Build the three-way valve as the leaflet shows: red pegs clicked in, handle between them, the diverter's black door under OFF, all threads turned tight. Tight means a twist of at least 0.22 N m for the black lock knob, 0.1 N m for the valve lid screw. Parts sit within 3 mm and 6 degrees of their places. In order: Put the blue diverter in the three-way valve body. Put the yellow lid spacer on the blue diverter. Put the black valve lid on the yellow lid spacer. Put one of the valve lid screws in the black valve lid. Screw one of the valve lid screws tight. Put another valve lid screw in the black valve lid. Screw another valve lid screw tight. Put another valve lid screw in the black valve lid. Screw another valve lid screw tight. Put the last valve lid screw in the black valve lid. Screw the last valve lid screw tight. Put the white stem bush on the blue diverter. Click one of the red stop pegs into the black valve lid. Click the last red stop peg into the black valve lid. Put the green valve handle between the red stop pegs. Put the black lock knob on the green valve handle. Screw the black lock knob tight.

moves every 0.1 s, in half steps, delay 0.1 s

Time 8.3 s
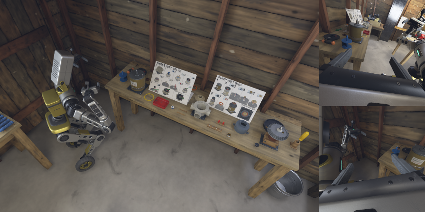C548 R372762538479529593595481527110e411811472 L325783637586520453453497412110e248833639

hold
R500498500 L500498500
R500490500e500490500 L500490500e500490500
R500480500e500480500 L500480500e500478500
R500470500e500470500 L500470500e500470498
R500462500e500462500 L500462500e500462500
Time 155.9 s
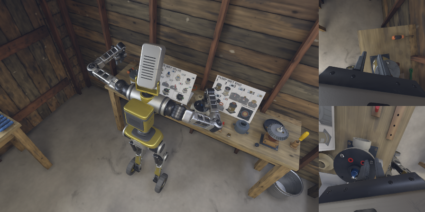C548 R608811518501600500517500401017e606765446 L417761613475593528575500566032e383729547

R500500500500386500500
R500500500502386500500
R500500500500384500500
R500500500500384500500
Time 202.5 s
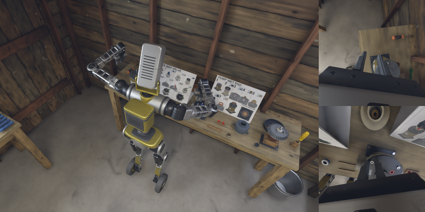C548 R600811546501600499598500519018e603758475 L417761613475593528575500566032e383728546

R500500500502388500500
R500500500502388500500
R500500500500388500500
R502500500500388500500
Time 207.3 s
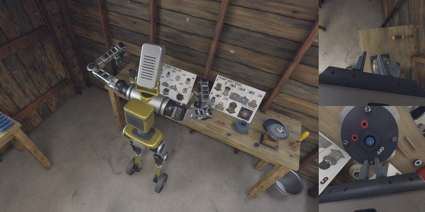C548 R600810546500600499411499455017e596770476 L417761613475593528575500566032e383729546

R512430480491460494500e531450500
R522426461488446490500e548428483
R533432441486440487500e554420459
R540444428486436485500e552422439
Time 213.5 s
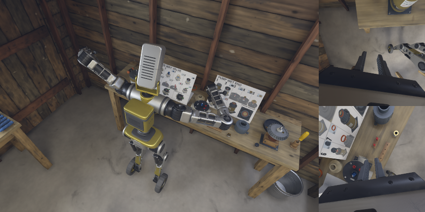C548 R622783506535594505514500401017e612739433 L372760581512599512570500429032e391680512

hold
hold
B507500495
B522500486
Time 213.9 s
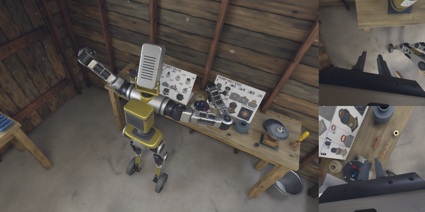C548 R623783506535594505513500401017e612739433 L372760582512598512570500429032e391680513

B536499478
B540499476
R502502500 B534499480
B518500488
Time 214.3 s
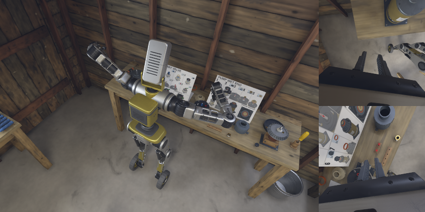C548 R634784511535594502507500400017e618739437 L390760603513599511565500424032e403680532

R496496497 B504500494
B498500492
B498500483
B499500474
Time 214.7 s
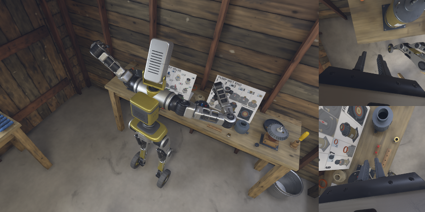C548 R635783507535594501504500400017e618739434 L393760606513599511563500422032e405680536

R502502498 B500500466
L502500500 B501500458
B501500450
B500500444
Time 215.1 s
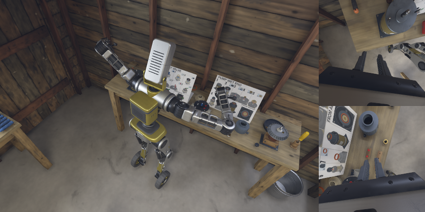C548 R638783489535594497491500400017e611739419 L411760618515599509553500415032e413680546

B500500439
R498500498 B500500433
B500500428
L502500500 B500500425
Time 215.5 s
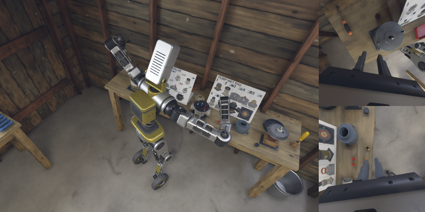C548 R637783460534594490471500404017e597738397 L440760632516599506535500406032e429680561

B500500422
B500500419
R500500498 B500500418
B500500418
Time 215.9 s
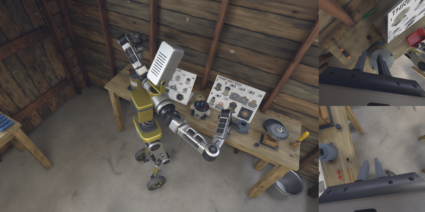C548 R629783425530594482449500414017e574738374 L479760640517599502511500401032e451680575

B500500418
B500500419
B500500422
B500500425
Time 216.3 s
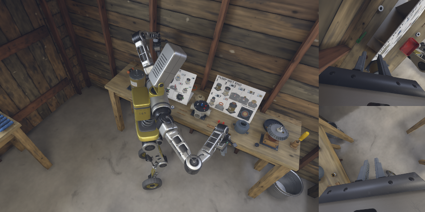C548 R612783394525594475430500429017e546738358 L520760639517599498486500401032e476680582

B500500429
B500500434
B500500439
R502498502 B500500445
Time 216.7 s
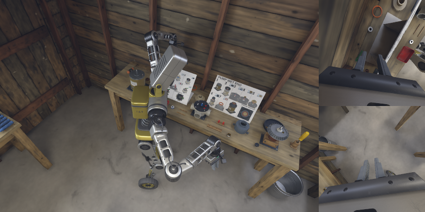C548 R592783372519594471417500445017e521738349 L552760630516599494466500406032e497680584

B500500452
B500500459
L498500502 B500500467
B500500475
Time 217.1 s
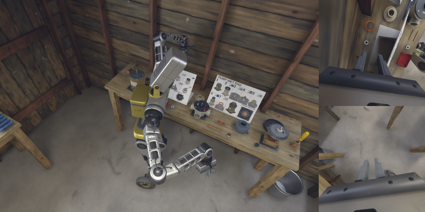C548 R578783360515594468410500456017e504738347 L571760622515599492455500411032e511680582

B500500483
R502500502 L498500502 B500500491
hold
R502500500
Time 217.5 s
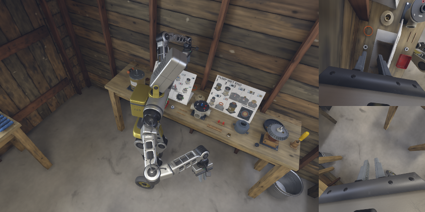C548 R574783358514594468409500459017e500739347 L575760619515599492452500412032e514680582

hold
hold
L500502502500500500510
L497510518
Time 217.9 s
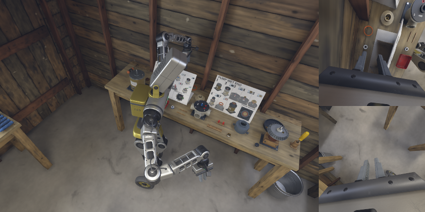C548 R574783358514594468409500459017e501739347 L575760619515599492452500412037e514680582

L493522535500502500518
L490542545
L489560547
L494576531
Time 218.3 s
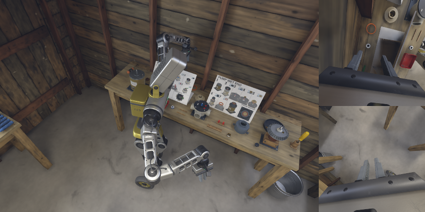C548 R574783358514594468409500459017e501739347 L573769628515598491451500413055e516687588

L497588514
L499592504
L500592500
L500592500
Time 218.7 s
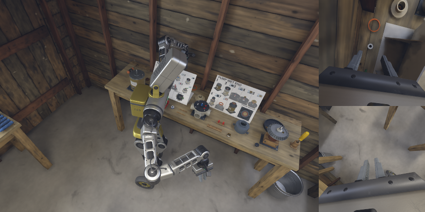C548 R574783358514594468409500459017e501739347 L573788630515599491451500413055e519696594

L500592500
L500592500
L500590500
L500584500
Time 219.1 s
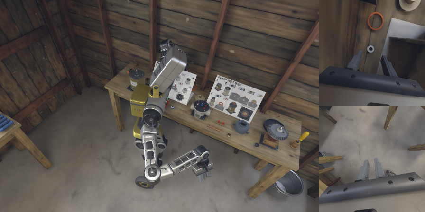C548 R574783358514594468409500459017e501739347 L573809630515599491451500413055e524707599

L500576500
L500562500
L500548500
L500536500
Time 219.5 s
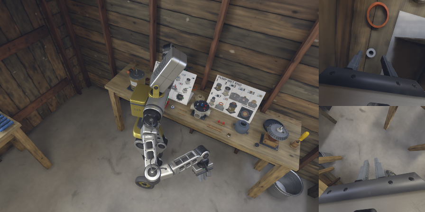C548 R574783358514594468409500459017e501739347 L573823630515599491451500413055e528716601

L500530500
L498518502
hold
hold
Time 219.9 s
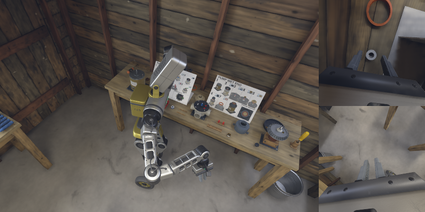C548 R574783358514594468409500459017e501739347 L573827630515599492451500413055e530719601

hold
L500500500
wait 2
L500514498
L502528498
L502530500
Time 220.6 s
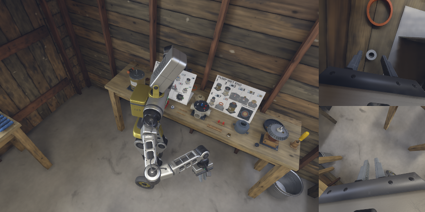C548 R574783358514594468409500459017e501739347 L573830630515599492451500413055e531721602

L500522500
L500510500
hold
hold
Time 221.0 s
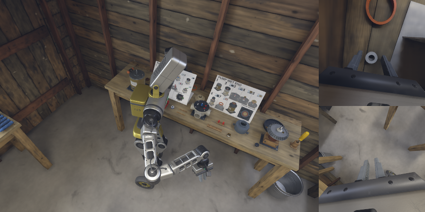C548 R574783358514594468409500459017e501739347 L573833630515599492451500413055e532723602

L500500500500500500460
L500500500500500500460
L500500500500500500460
L500500500500500500490
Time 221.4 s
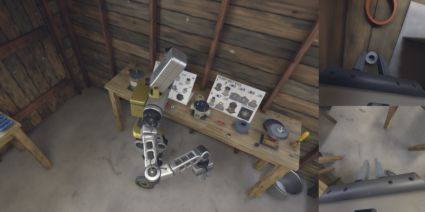C548 R574783358514594468409500459017e501739347 L573833630515599492451500413032e532723602

L500500500500500500490
L500500500500500500490
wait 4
L500482500
L500460500
L500442500
L500432498
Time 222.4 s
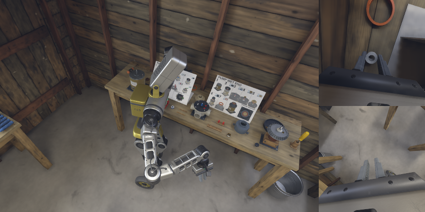C548 R574783358514594468409500459017e501739347 L573827630515599492451500413032e529718601

L502412498
L505396497
L505388497
L505386495
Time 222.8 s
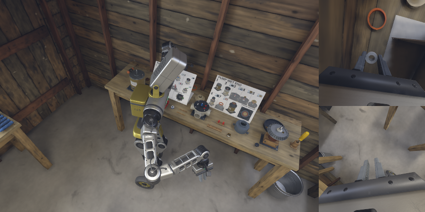C548 R574783358514594468409500459017e501739347 L574807630515599492451500413032e523704598

L505386497
L505386497
L505386497
L505388495
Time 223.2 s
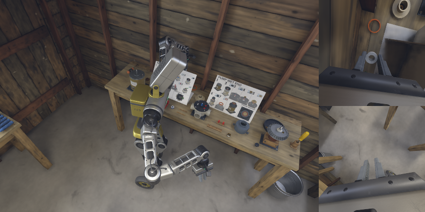C548 R574783358514594468409500459017e501739347 L575782629515599492451500413032e518692591

L508388491
L512394482e494458466
L523416453498498500500e496458465
L537444423498496500500e487472473
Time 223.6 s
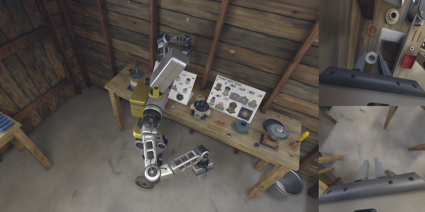C548 R574783358514594468409500459017e501739347 L577758625515599492451500413032e516682584

L542472406500494500500e477494492
L544490398500494500500e476512508
L546500397498494500500e486524522
L546502395498494500500e496534530
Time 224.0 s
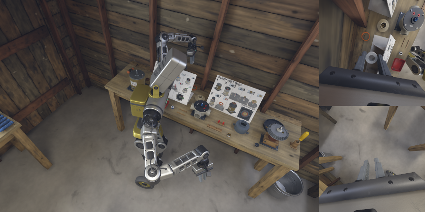C548 R574783358514594468409500459017e501739347 L587753602515599492455500411032e511683584

L544504394500494500500e511532529
L542508394500492500500e526512511
L538516393498492500500e540490495
L532522394498490500500
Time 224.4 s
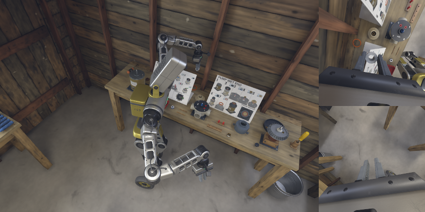C548 R574783358514594468409500459017e501739347 L595754581515599494459501409032e517686587

L527524399498490500500
L523524411498492500500e547500497
L517520432498494498500e538508503
L512514456498496498500
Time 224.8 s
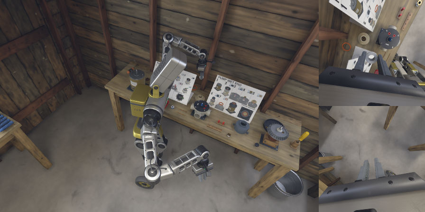C548 R574783358514594468409500459017e501739347 L601759561516599494465500406032e527684585

L506506479498498500500
hold
hold
hold
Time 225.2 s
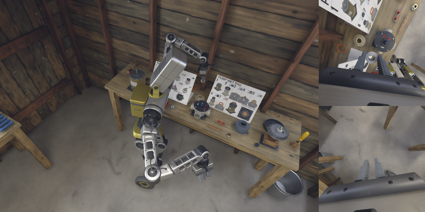C548 R574783358514594468409500459017e501739347 L602760556516598494466500406032e529684585

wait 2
L498502502
L495508503500498500500e496510509
L493516507500496500500e496524520
L490524508500496500500e494538529
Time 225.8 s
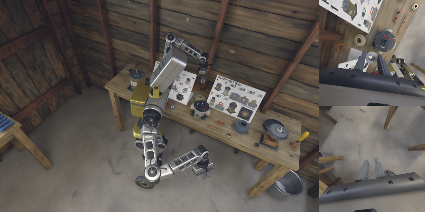C548 R574783358514594468409500459017e501739347 L601761557516598494467500405032e528686587

L487534506500496500500e495552536
L487540504502496500500e501564539
L491544496502496500500e507574540
L494548487e515582537
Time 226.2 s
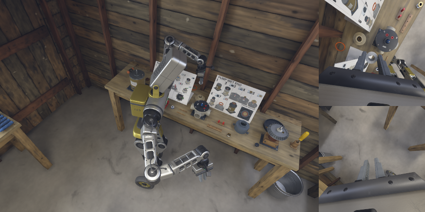C548 R574783358514594468409500459017e501739347 L599769558517598495470500405032e528700595

L498550477e525590531
L504546468e534592523
L509540461e542594514
L512532456500502500500e548590505
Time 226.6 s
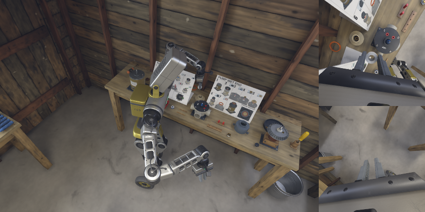C548 R574783358514594468409500459017e501739347 L599779553517598495471500404032e535720601

L515526452500504500500e552586496
L516520450500504500500e553578488
L515514452500504500500e552566481
L517506454e549556477
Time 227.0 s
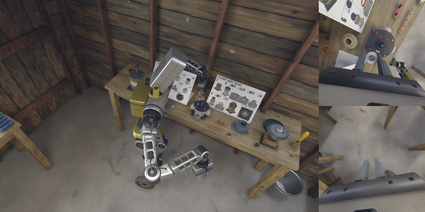C548 R574783358514594468409500459017e501739347 L602784542516599495469500405032e546737598

L516502458500502500500e545546476
L513500464500502500500e537534478
L509498471
L505500483
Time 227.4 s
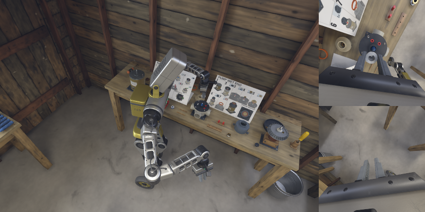C548 R574783358514594468409500459017e501738347 L605785534516598495467500406032e555745593

L501500492
hold
hold
hold
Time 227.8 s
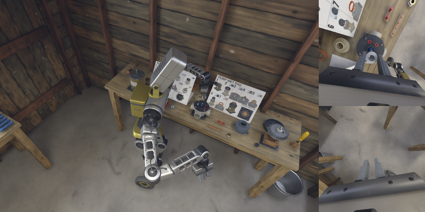C548 R574783358514594468409500459017e501738347 L605785532516598495467500406032e556746593

L500516500
L500532500
L500540500
L500544500500502500500
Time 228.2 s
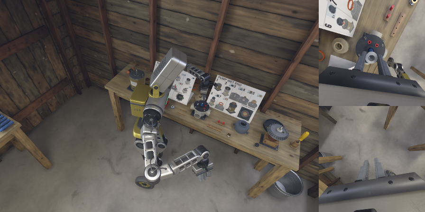C548 R574783358514594468409500459017e501738347 L605790532516599495467500406032e555747593

L500542500
L502536500
L500528500
L500520500
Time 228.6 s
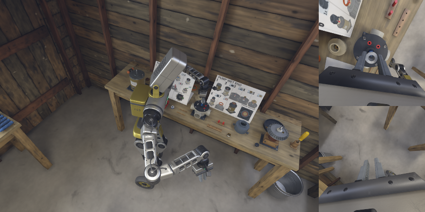C548 R574783358514594468409500459017e501738347 L605798532516599494466500406032e554748593

L500510500
L500504500
hold
hold
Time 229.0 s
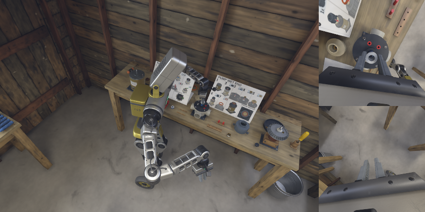C548 R574783358514594468409500459017e501738347 L605800532516599494466500406032e554749593

hold
L500502500
L500506500498500500500
L500510500
L500512500
L500512500
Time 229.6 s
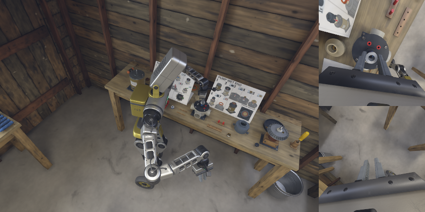C548 R574783358514594468409500459017e501738347 L605801532516598494466500406032e553749593

L500512500
L500512500
L500510500
L500510500
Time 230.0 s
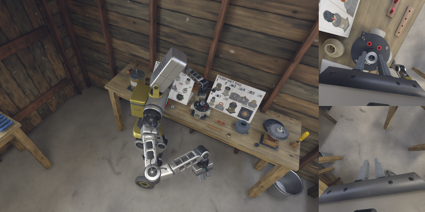C548 R574783358514594468409500459017e501738347 L605804532516598494466500406032e553749593

L500512500
L500512500
L500512500
L500512500
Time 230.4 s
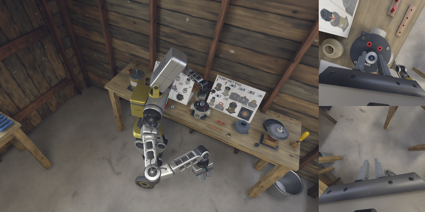C548 R574783358514594468409500459017e501738347 L605806532517598494466500406032e553750593

L500512500
L500508500
hold
hold
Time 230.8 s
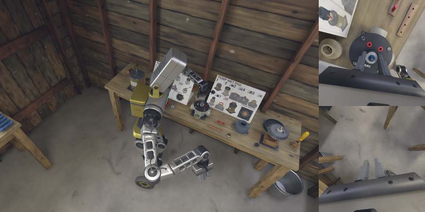C548 R574783358514594468409500459017e501738347 L605808532516598494466500406032e553751593

L500500500500500502512
hold
L500500500500500500500
L500484500
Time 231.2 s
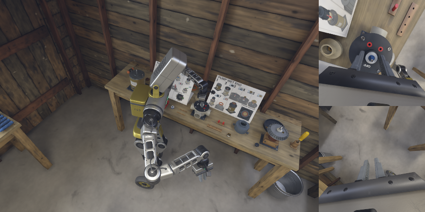C548 R574783358514594468409500459017e501738347 L605808532516599493466499406044e553751593

L502466498500500500482
L523456484499502496500
L550460463497506493500
L575476445496510491500
